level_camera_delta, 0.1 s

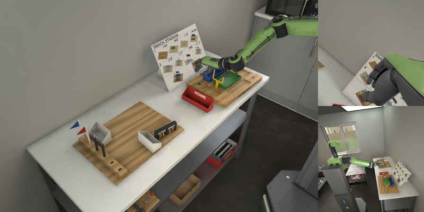R 219 850 1271, -39 87 32, -72 -50 48, 16, tips 16 31 124, 21 63 125, 4 63 125, -12 64 121. Base. Camera 1917, 0 65 76, 100 0 0

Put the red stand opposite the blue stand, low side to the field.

R500516499508487490501t500500500r500500500 B500500500
